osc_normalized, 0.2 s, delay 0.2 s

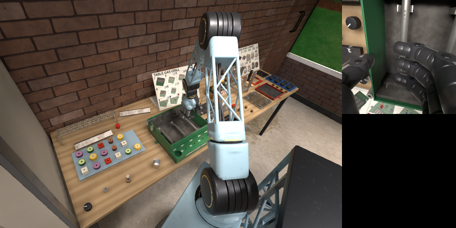R 446 -541 123, -7 -18 -98, 31 93 -19, 38, tips 0 -57 176, 30 0 168, 0 4 173, -30 -1 168. Base. Camera 106 316 947, 37 -63 -68, -82 -57 9

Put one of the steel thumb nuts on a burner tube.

[0.032, -0.017, 0.055, 0.000, 0.000, 0.000, 0.51, 0.000, 0.000, 0.000, 0.000, -0.026, -0.021, 0.000, 0.000, 0.000, 0.000, -0.026, -0.021, 0.000, 0.000, 0.000]
